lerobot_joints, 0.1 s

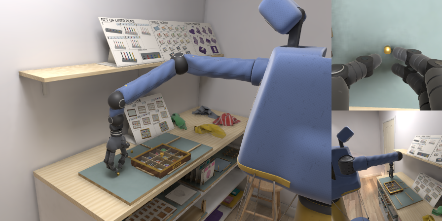R joints 92 0 -113 79 -68 6 86, 774 176 65, 0 1 -100, 11 99 1, 17, tips 0 -20 177, 15 19 178, -15 19 178. Torso joints 784. Base. Camera -80 1105 772, 50 -81 -30, -85 -53 3
{"j1.pos": 92.4, "j2.pos": 0.2, "j3.pos": -112.5, "j4.pos": 79.1, "j5.pos": -67.9, "j6.pos": 6.0, "j7.pos": 86.0, "grip.pos": 11, "thumb_x.pos": 0.0, "thumb_y.pos": -20.5, "thumb_z.pos": 176.6, "index_x.pos": 15.2, "index_y.pos": 19.0, "index_z.pos": 178.4, "middle_x.pos": -15.2, "middle_y.pos": 19.1, "middle_z.pos": 178.2, "t1.pos": 784.0, "forward.pos": 0.0, "left.pos": 0.0, "turn_left.pos": 0.0}

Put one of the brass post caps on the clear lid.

{"j1.pos": 91.4, "j2.pos": 0.1, "j3.pos": -112.9, "j4.pos": 78.7, "j5.pos": -67.4, "j6.pos": 5.3, "j7.pos": 85.8, "grip.pos": 11, "thumb_x.pos": 0.0, "thumb_y.pos": -20.8, "thumb_z.pos": 176.7, "index_x.pos": 15.2, "index_y.pos": 19.4, "index_z.pos": 178.5, "middle_x.pos": -15.2, "middle_y.pos": 19.3, "middle_z.pos": 178.5, "t1.pos": 783.9, "forward.pos": 0.0, "left.pos": 0.0, "turn_left.pos": 0.0}
